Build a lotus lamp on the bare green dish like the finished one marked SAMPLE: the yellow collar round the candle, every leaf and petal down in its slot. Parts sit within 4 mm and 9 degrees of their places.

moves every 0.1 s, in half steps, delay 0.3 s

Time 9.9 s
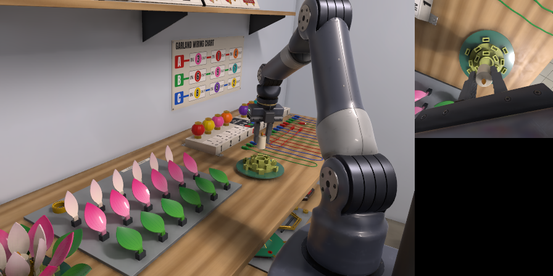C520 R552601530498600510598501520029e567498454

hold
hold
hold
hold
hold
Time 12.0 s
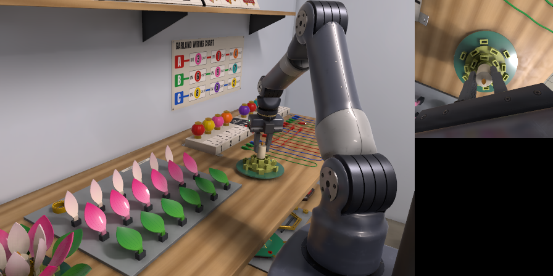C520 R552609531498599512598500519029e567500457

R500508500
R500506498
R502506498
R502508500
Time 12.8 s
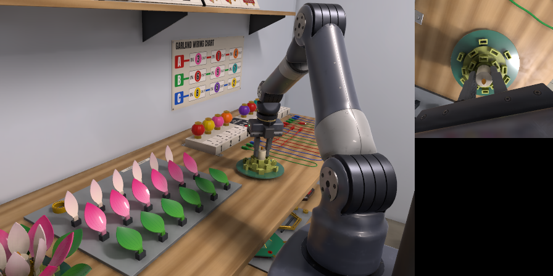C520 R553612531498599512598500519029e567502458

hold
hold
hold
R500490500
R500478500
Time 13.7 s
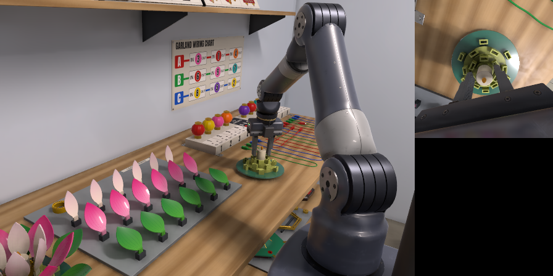C520 R552610531498599512598500519042e567500456

R404458445500490500500
R395470441500486500500
R390478440500482500500
R392486440498480500500
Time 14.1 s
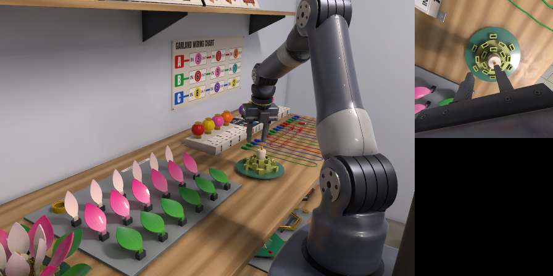C520 R541596524497599513597500523042e563494446

R390490438498480502514
R388492438500480502500
R390496440500480500500
R390498440500480500500
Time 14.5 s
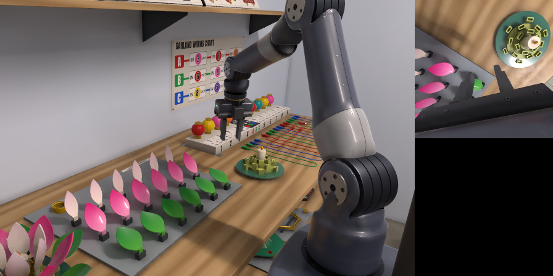C520 R517592512496599512593499536042e555492439

R392500440500480502500
R390502438498480502500
R390504440498480502500
R392506440500480500500
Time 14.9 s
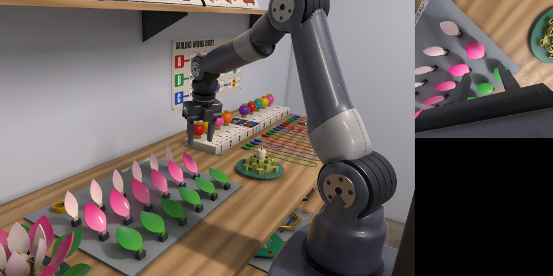C520 R493591498495599512587499549056e545494435

R390508440500480502500
R390510440500480502500
R390512440500480502500
R390514440500480502500
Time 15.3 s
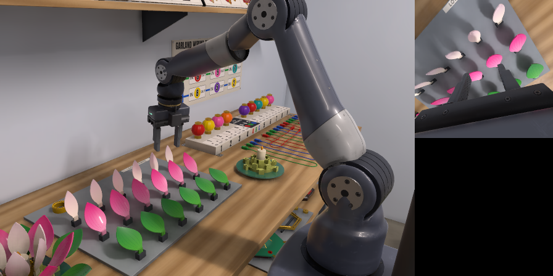C520 R469592485493599511579499562056e533499433

R392518440500480500500
R393522441500480500500
R393526441498480502500
R395530441498480502500
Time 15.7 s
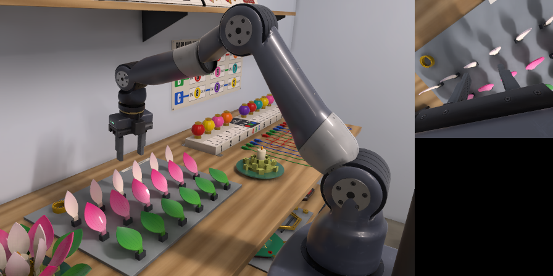C520 R445595472491599510569499573056e518508430

R401540444500482502500
R404552447500486502500
R427560461500492502500
R457566476
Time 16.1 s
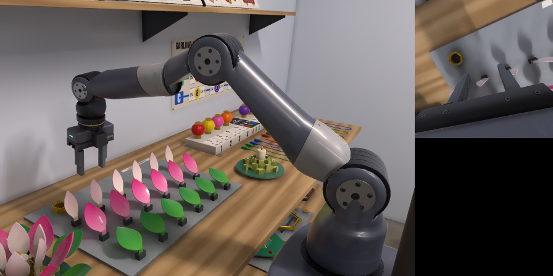C520 R421601459490599508557499582056e503526426

R482556489
R496540499
R500520502
R502506502
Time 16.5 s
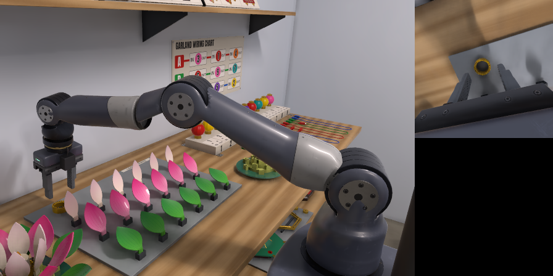C520 R408615451489599508553499585056e494544424

hold
hold
hold
R502498502500498500500
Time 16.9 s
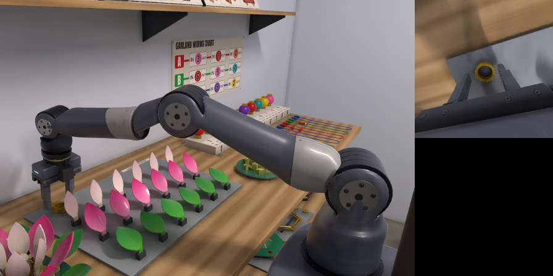C520 R407619451489599508553499585056e494545424

R504502501
R506510501
R504514501
R502514502
R502510502500500500479
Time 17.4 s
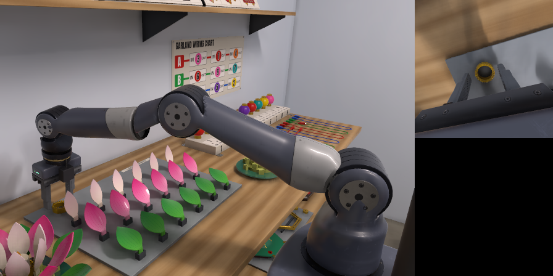C520 R407620451489599508552499585056e494545424

hold
hold
hold
hold
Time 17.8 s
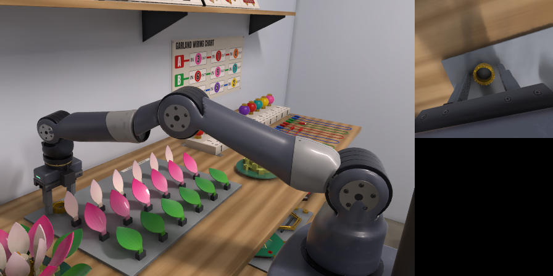C520 R408623451489599508552499585047e493546424

hold
R504490499
R502478500
R509454504
R520428510498502500500
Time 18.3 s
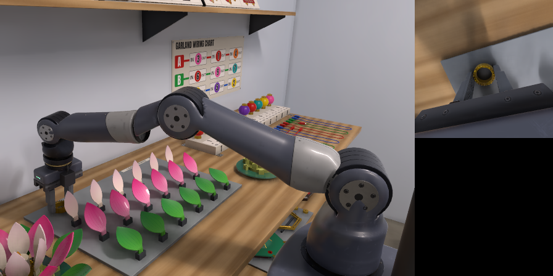C520 R408622451489599508552499585040e494546424

R543414524498506500500
R573418541500510500500
R598434552500514500500
R612446560500518500500
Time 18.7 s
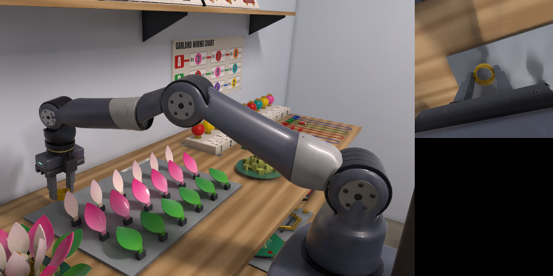C520 R412609454489599507554500584040e498534425

R614460561500520498500
R614468561500520498500
R616474563500520498500
R618478562500522500500
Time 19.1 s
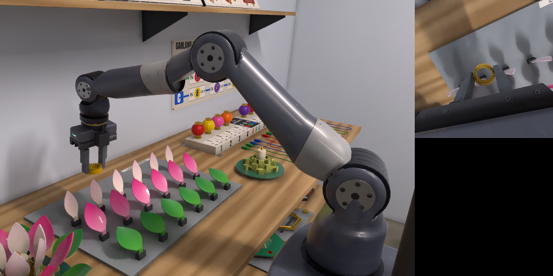C520 R434597466489599509564500577040e514513429

R616482563500522500500
R617484565500520498500
R619488564502520498500
R618492562502522500500
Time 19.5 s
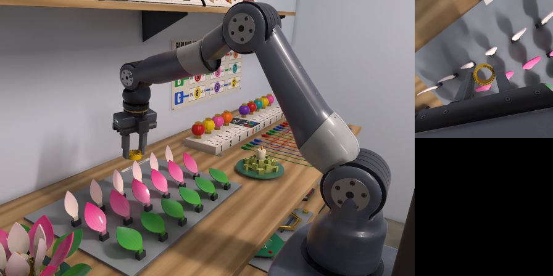C520 R459593480491599510575501566040e529501432

R616494563500522500500
R619496564500520498500
R619498564500520498500
R616500563502520500500
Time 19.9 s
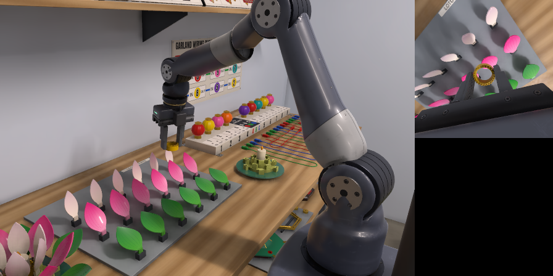C520 R484591494492599511585500553040e543494435

R617502565502522500500
R616506563500522500500
R616510563500520498500
R616512563502520498500
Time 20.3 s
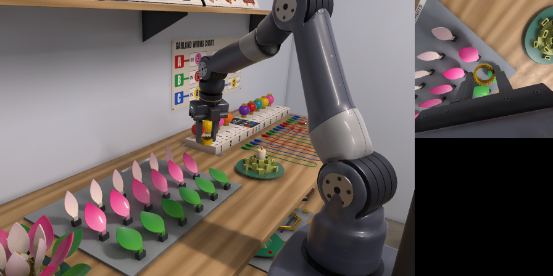C520 R510591508494599513592500539040e553492439

R614514563502518500500
R612520562500516500500
R598526554500512500500
R573534539
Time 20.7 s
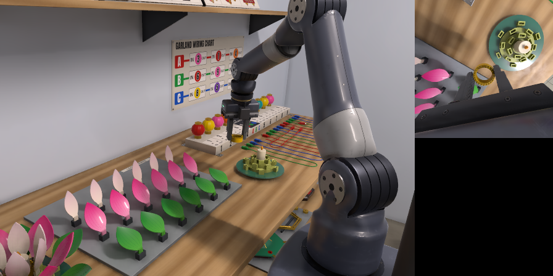C520 R535594522496599513597500525040e562493445

R547534523502502498500
R520530510
R502520502
hold
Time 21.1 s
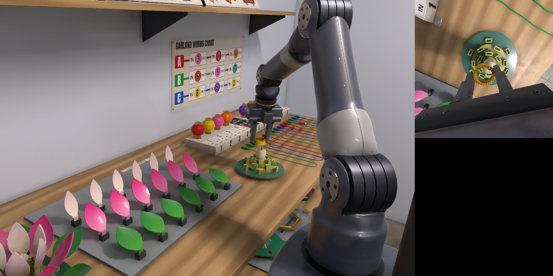C520 R552601531497599513598500520040e567498453

R500500498
hold
hold
R501500496
R501502494
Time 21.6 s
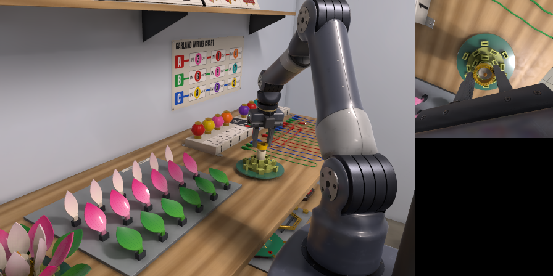C520 R552604531498599513598500520040e567499455

R501504494
R501508496
R502510498
R502510498
R500508498
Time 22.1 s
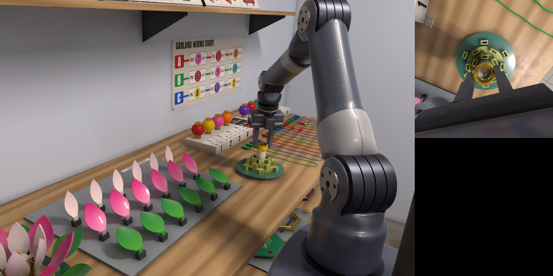C520 R552605531498599513598500520040e567499455

R500508498
R500510500
R502510500500500502500
R502508500
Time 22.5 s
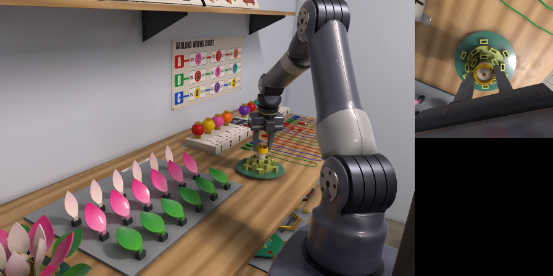C520 R552607530498599513598500520040e567499456

R500508498
R500510498
R500510498
R502510500
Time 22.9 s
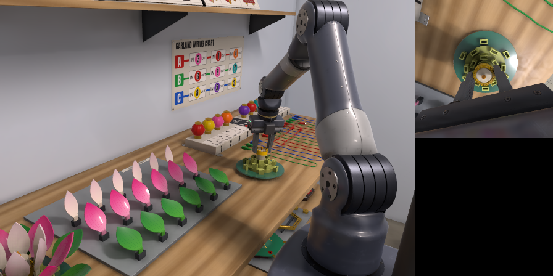C520 R553609531497599513598501520040e567500457

R502508500
R500508498
R500508498
R500508498
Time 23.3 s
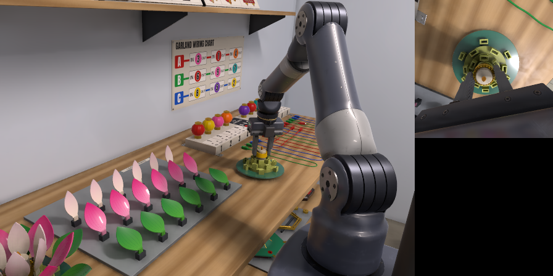C520 R553612531497599513598500520040e567501458

hold
hold
hold
R502498500500500500510
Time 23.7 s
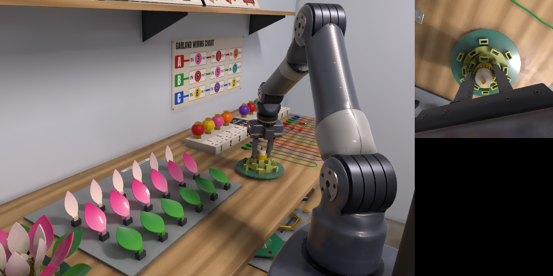C520 R552613530497599513598500520040e567502458

R502498500500500500509
hold
hold
R500492498
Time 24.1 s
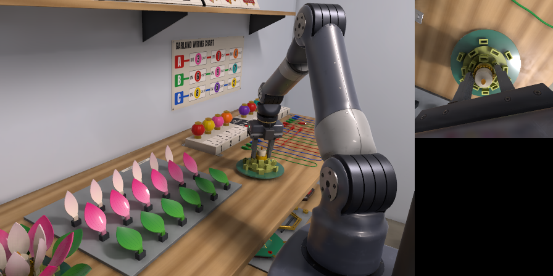C520 R553613530497599513598500520050e567502458

R500480498
R497458496
R493432493500498500500
R475426476498486498518
R449444449493470497500
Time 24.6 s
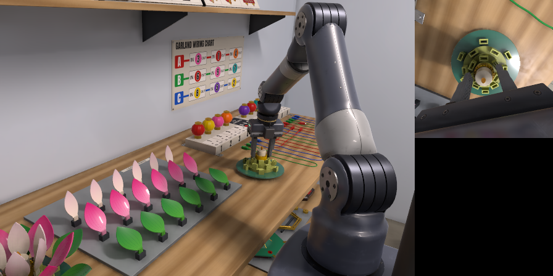C520 R552610530497599513598500520049e567500456

R431468430489458496500
R424484423489452496500
R424498423491450496500
R426506423491452494500
